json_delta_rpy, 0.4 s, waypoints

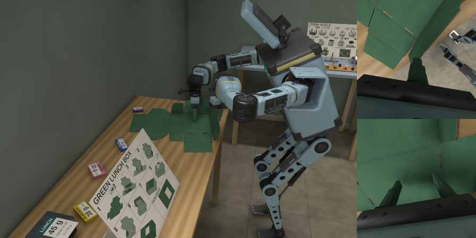R 531 -49 35, 1 1 -100, 2 -100 0, 74. L 410 140 112, 10 2 -99, -91 -40 -10, 0. Base. Camera 550 1523 904, 4 -87 -50, -100 -4 -2

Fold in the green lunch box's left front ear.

{"right": {"position": {"x": -1.3, "y": 0.1, "z": -36.5}, "rotation": {"roll": 0.0, "pitch": 0.2, "yaw": 0.0}}, "left": {"position": {"x": -41.0, "y": 3.6, "z": -45.0}, "rotation": {"roll": 4.3, "pitch": -6.6, "yaw": -22.6}}, "base": {"forward": 0.0, "left": 0.3, "turn_left": 0.0}}
